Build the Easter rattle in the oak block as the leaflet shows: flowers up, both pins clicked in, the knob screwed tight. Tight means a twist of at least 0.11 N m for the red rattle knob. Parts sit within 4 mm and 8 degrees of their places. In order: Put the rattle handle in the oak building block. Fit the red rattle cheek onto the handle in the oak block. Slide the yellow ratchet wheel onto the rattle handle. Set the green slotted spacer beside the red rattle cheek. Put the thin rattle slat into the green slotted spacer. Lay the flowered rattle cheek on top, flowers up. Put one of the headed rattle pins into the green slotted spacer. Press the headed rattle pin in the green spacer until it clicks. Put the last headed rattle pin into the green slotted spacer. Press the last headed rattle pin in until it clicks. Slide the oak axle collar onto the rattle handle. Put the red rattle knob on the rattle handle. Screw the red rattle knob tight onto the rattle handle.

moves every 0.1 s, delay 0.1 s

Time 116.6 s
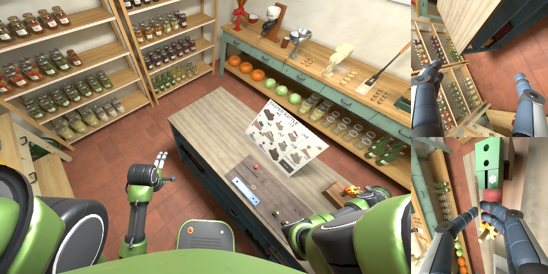C557 R705704297553584511429551450000t500491645i512508646m488508646e582654254 L452680324503572569496569428126t500575645i512426647m488426647e446650215

R498500496504498494500
R498499496503499495500
R499499497
hold
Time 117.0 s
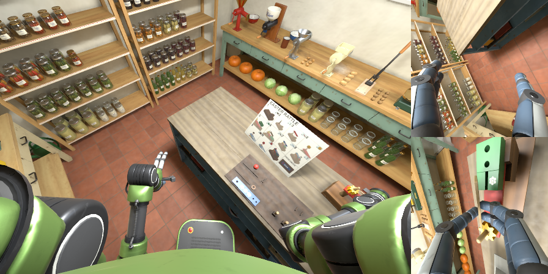C557 R705705296558580516434557451000t500492645i512508646m488508646e580655253 L452680324503572569496569428126t500575645i512426647m488426647e446650215

R499499499500500499500
hold
hold
hold
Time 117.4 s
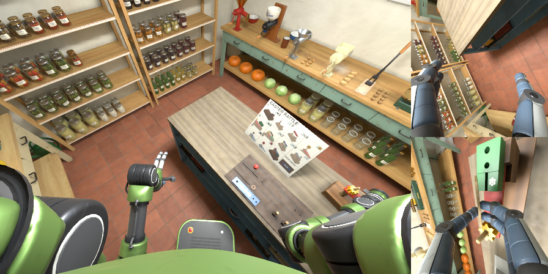C557 R705704296559579516435558451000t500492645i512508646m488508646e579655252 L452680324503572569496569428126t500575645i512426647m488426647e446650215

hold
R500499500501499501500
R501499499501499503500
R502499499502498506500
R502498499502497509500
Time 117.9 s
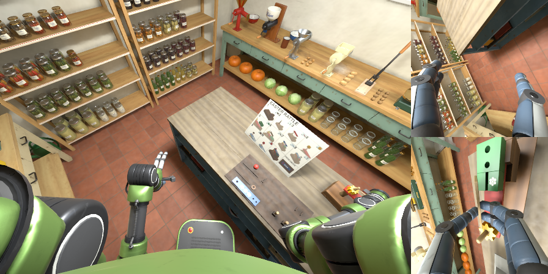C557 R705705296557580517434557451000t500492645i512508646m488508646e580655252 L452680324503572569496569428126t500575645i512426647m488426647e446650215

R503498499503496510500
R502498499503496510500
R502498499503497509500
R501498499502498507500
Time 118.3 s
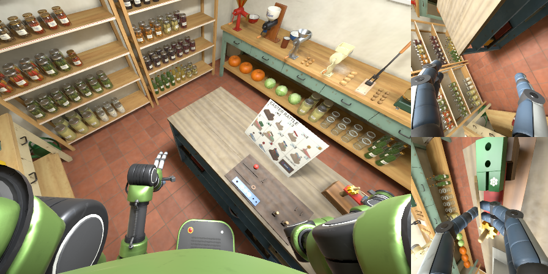C557 R706704296548585522430552450000t500492645i512508646m488508646e584654253 L452680324503572569496569428126t500575645i512426647m488426647e446650215

hold
hold
hold
R499499499
hold
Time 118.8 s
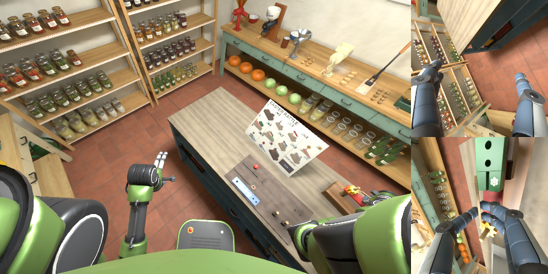C557 R706704296543587523429549450000t500492645i512508646m488508646e586653253 L452680324503572569496569428126t500575645i512426647m488426647e446650215

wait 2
R499499500501499499500
R498500500502499497500
R498501500502499497500
R498502500
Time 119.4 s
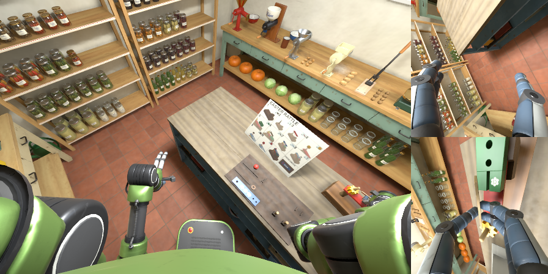C557 R706705296544586525430550450000t500492645i512508646m488508646e586653253 L452680324503572569496569428126t500575645i512426647m488426647e446650215

R499502499
R499502499
R499503499
R499504500
